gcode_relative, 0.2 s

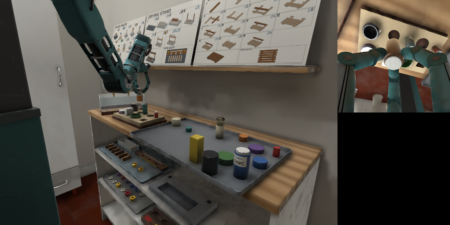R 509 168 148, 0 0 -100, -42 -91 0, 25, tips 0 -22 151, 19 11 152, -16 9 152. Camera -217 -525 287, 79 55 -25, 57 -82 -1

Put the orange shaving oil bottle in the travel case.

G91 G1 X-0.8 Y-0.8 Z-28.7 A0.2 B-0.9 C0.0 S9.5
